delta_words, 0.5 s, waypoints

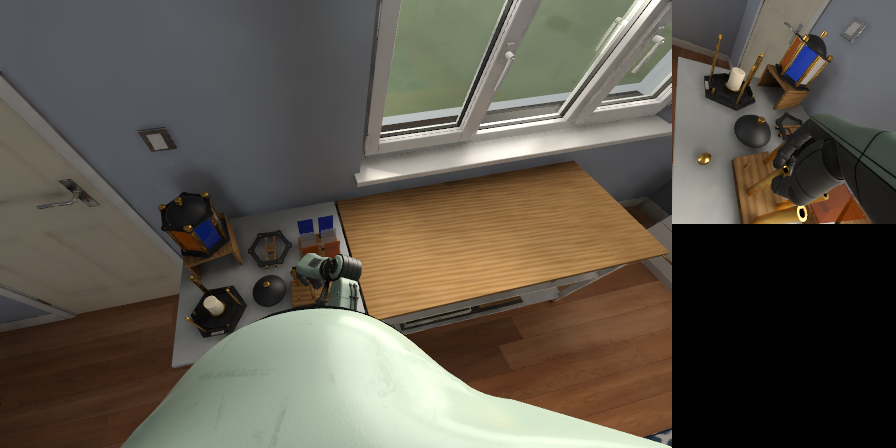R -85 886 373, 0 100 1, -80 -1 60, 11, tips 19 40 149, 31 69 150, 8 70 150, -13 48 79. Base. Camera 1787, 0 82 57, 100 0 0

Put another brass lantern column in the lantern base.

R right 0 close 11t501511497i499494498m500497499r500501497
